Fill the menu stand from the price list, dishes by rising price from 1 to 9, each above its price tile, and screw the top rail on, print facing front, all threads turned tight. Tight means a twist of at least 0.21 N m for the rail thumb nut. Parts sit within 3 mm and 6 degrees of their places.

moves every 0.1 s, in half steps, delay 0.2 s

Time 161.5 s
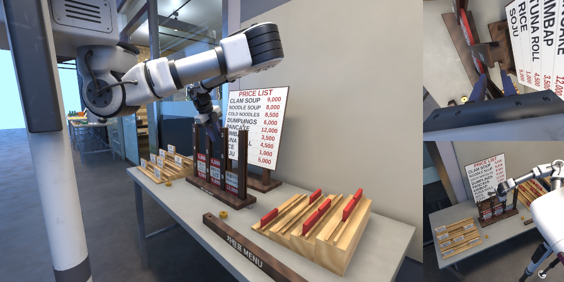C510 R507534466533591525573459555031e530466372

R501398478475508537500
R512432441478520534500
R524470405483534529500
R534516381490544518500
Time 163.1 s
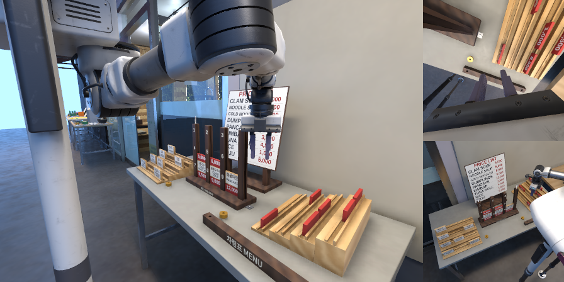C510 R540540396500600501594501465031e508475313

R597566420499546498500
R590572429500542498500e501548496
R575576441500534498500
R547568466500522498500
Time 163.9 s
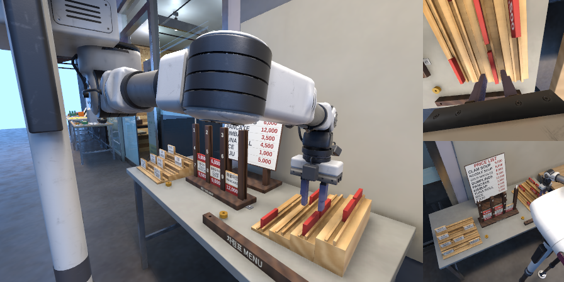C510 R567567374500600500569500428031e505491310

hold
hold
hold
hold
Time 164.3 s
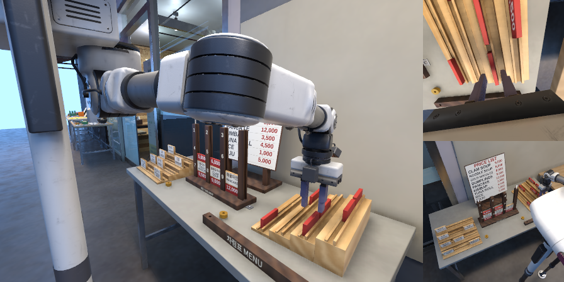C510 R567567374500600500569500428031e506491310

hold
R500510500
R500522500
R500540500
R500550500
R500546500
R500532498
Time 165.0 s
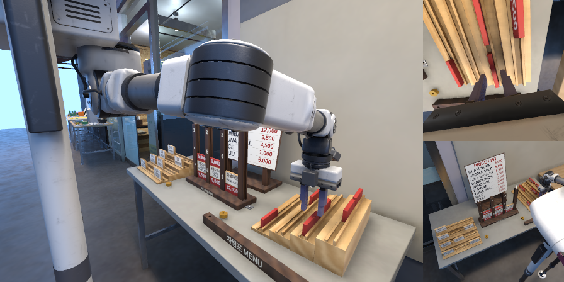C510 R567571374500600500569500428031e506493310

R500516500
R500506500
hold
hold
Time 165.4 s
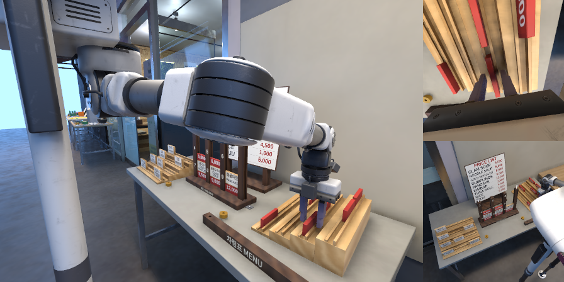C510 R567578374500600500569500428031e506497311

R500500500500500500469
hold
hold
hold
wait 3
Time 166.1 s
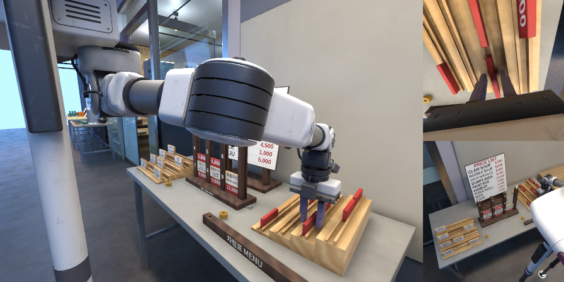C510 R567578374500600500569500428029e506497311

hold
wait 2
R500484500
R498466501
R480440514500490500500
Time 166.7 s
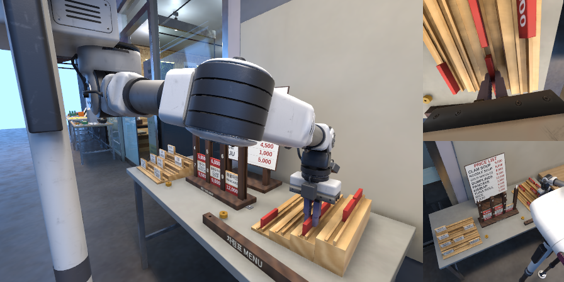C510 R567578374500600500569500428009e506497311

R461422528500478500500
R439410541498464500500
R427408551500458502500
R419408557500454502500e493456496
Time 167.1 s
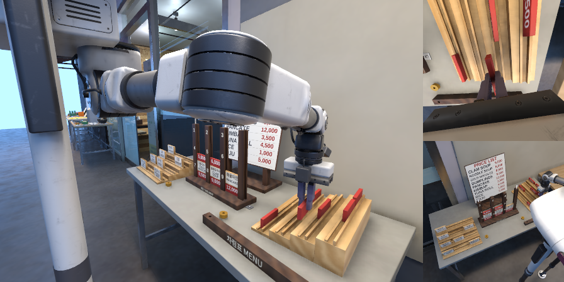C510 R562565377501600500576500435009e505491309

R420408561500452502500
R425408565500452502500
R430408570500452502500
R437406576500452502500
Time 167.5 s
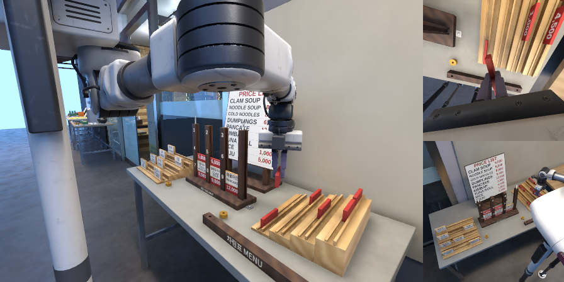C510 R547547388501600500593499462009e504481309

R443406579500450502500
R450406583501450502500
R455406586502452500500
R462406592500452500500
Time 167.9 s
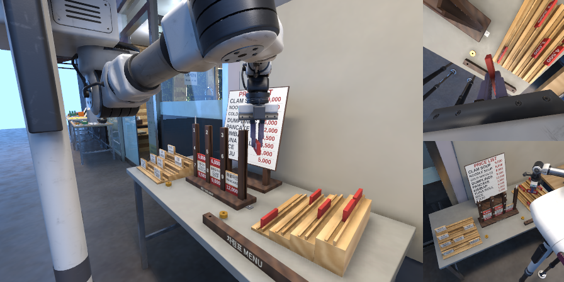C510 R534528403500600499600500495009e508471315

R468408595500452500500
R473410597500454500500
R477416597500454500500
R480440602500452500500
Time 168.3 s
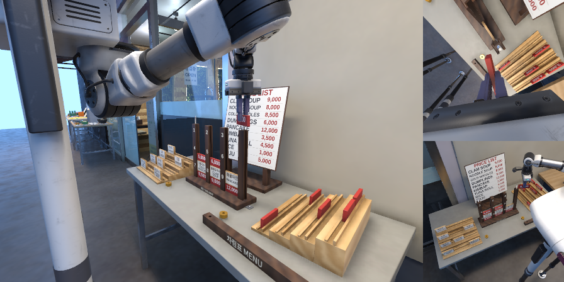C510 R527509421500600500596500528009e516462330

R482476603500454500500
R488536571500468500500
R496580534502484500500
R501584506
